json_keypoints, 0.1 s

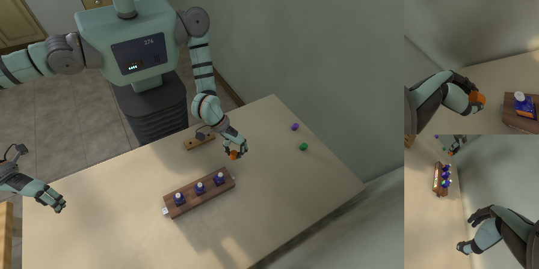R 466 -390 207, 38 -4 -92, 66 71 24, 45, tips 13 10 105, 21 67 105, 5 68 105. L 534 146 140, 23 -4 -97, -68 -72 -13, 18, tips 13 -22 105, 21 -53 105, 5 -53 105. Base. Camera 750 -101 724, -48 26 -83, 46 89 1
{"right": {"points": [420.6, -385.4, 318.2, 445.0, -413.4, 199.6, 487.8, -367.4, 215.2], "thumb": [12.9, 10.4, 104.5], "index": [20.5, 67.4, 104.9], "middle": [4.9, 67.9, 105.3]}, "left": {"points": [506.4, 149.9, 256.5, 521.1, 131.9, 137.2, 547.0, 159.5, 142.3], "thumb": [12.8, -21.8, 104.6], "index": [20.6, -52.5, 105.4], "middle": [5.0, -52.8, 104.8]}, "base": [0.0, 0.0, 0.000]}

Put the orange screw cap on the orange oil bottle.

{"right": {"points": [420.6, -385.2, 318.2, 445.0, -413.3, 199.6, 487.9, -367.1, 215.3], "thumb": [12.2, 10.8, 104.5], "index": [20.4, 67.0, 105.6], "middle": [4.9, 68.1, 105.3]}, "left": {"points": [529.1, 105.1, 262.6, 547.7, 88.8, 144.6, 561.4, 107.5, 146.5], "thumb": [15.1, -41.4, 98.5], "index": [18.7, -42.4, 101.8], "middle": [4.7, -44.9, 101.7]}, "base": [-0.1, 0.0, 0.000]}
